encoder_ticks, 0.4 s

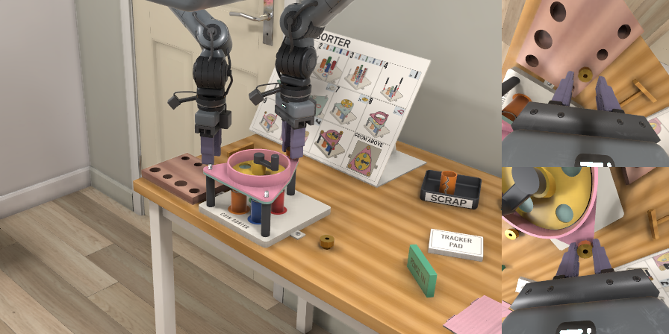R joints 82 -4 -134 97 -47 -13 -150, 306 1 113, 0 0 -100, 35 94 0, 28. L joints 52 43 -113 107 -47 -38 83, 248 205 47, 0 0 -100, 87 49 -1, 42. Torso joints 692. Base. Camera -777 -927 770, 64 63 -44, 70 -71 2
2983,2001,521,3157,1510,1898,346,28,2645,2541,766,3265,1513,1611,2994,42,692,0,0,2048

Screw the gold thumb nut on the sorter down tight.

2900,2070,632,3139,1404,1835,850,0,2644,2541,766,3264,1514,1611,2993,42,692,0,0,2048
